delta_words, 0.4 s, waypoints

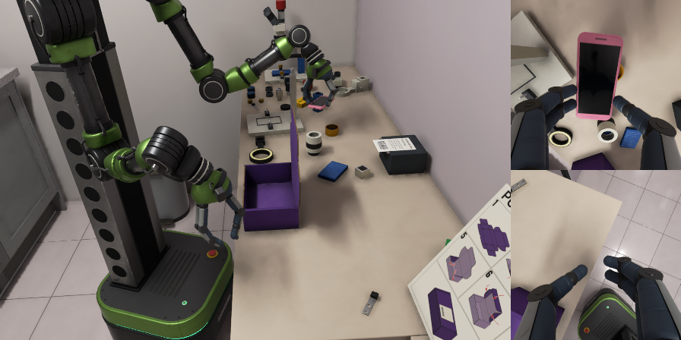R -113 602 686, 18 93 -32, -87 -1 -49, 23, tips 0 -21 146, 12 19 146, -12 20 146. L 184 589 1366, 1 100 0, 85 -1 -53, 51, tips 0 33 145, 12 -35 147, -12 -35 146. Base. Camera 1482, -4 53 84, 100 8 0

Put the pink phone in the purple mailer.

R right 0 close 1t500500500i500500500m500500500 L left 120 down 1 near 118 cw 19 close 15t500485496i500514497m500513498 B500500500
